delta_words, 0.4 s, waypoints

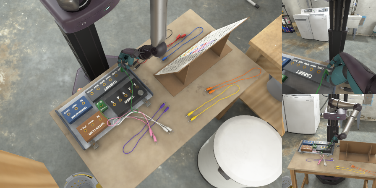R -150 1088 601, -47 79 -39, -64 0 77, 11, tips 15 28 124, 15 65 126, 6 43 74, -10 41 64, -21 40 59. Base. Camera 1149, -5 92 38, 100 5 0

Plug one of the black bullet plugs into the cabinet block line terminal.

R right 5 up 12 away 4 close 1t500500500i500499500m500500500r500499502l500500501 B500500500
